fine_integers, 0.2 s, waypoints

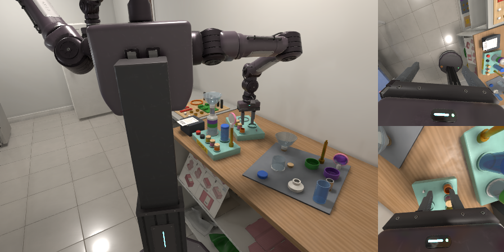R 358 -488 113, 0 0 -100, 5 100 0, 42. L 482 251 507, 0 0 -100, 0 -100 0, 110. Base. Camera -730 -56 662, 89 -9 -44, -12 -99 -5
35822,-48792,11298,835,31388,-60,4218,48240,25095,50709,31410,-7,2,11000,0,0,0

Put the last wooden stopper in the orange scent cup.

31657,-50226,11299,3437,31261,77,4218,48273,25096,50696,31408,-6,-16,11000,14,-1,-1
